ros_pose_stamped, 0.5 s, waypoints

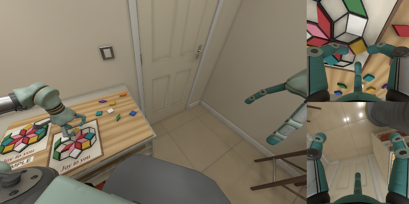R 361 -254 298, 0 0 -100, 0 100 0, 142, tips 0 -82 147, 71 41 147, -71 41 147. L 283 513 41, 0 0 -100, -2 100 0, 43, tips 0 30 132, 25 -16 132, -25 -14 132. Base. Camera 103 24 524, 71 20 -68, 27 -96 0
right_pose: {position: {x: 0.3607, y: -0.2543, z: 0.2984}, orientation: {x: -0.001, y: -1.000, z: 0.000, w: 0.001}}
right_gripper: {position: 0.1421}
right_thumb: {thumb_x: 0.0000, thumb_y: -0.0818, thumb_z: 0.1467}
right_index: {index_x: 0.0707, index_y: 0.0408, index_z: 0.1467}
right_middle: {middle_x: -0.0707, middle_y: 0.0408, middle_z: 0.1467}
left_pose: {position: {x: 0.2829, y: 0.5132, z: 0.0412}, orientation: {x: -0.008, y: 1.000, z: -0.001, w: 0.001}}
left_gripper: {position: 0.0434}
left_thumb: {thumb_x: 0.0000, thumb_y: 0.0304, thumb_z: 0.1325}
left_index: {index_x: 0.0252, index_y: -0.0156, index_z: 0.1325}
left_middle: {middle_x: -0.0254, middle_y: -0.0141, middle_z: 0.1320}
base: {forward: 0.0000, left: 0.0000, turn_left: 0.000}

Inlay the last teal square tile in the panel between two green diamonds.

right_pose: {position: {x: 0.3614, y: -0.2543, z: 0.2981}, orientation: {x: -0.001, y: -1.000, z: 0.000, w: 0.002}}
left_pose: {position: {x: 0.3908, y: 0.4878, z: 0.0382}, orientation: {x: -0.160, y: 0.987, z: -0.002, w: -0.001}}
left_gripper: {position: 0.0469}
left_thumb: {thumb_x: 0.0000, thumb_y: 0.0306, thumb_z: 0.1324}
left_index: {index_x: 0.0268, index_y: -0.0164, index_z: 0.1324}
left_middle: {middle_x: -0.0270, middle_y: -0.0153, middle_z: 0.1320}
